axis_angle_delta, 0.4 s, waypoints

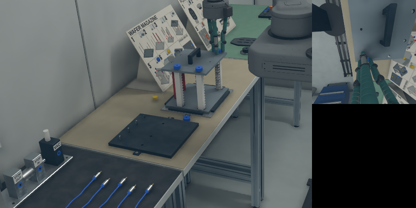R 402 -218 179, 0 0 -100, 77 64 0, 26. Base. Camera -256 1419 841, 46 -77 -45, -88 -46 -10

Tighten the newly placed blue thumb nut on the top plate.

position: 0.0 0.0 0.0; gripper: 0.0
